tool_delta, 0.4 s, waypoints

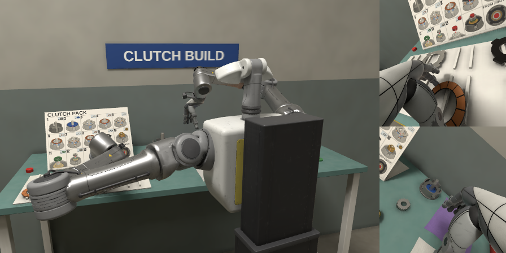R 2 351 1420, 0 100 0, -37 0 93, 104, tips 9 -10 133, 25 112 135, 7 113 135, -11 113 131. L -383 529 1129, 7 99 12, 79 2 -61, 104, tips 9 9 131, 27 -134 124, 8 -107 137, -15 -138 121. Base. Camera 564, 0 25 97, 100 0 0

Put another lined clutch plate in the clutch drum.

R500500500500500500500 L502499492500500500495t501491502m500513500r500500500
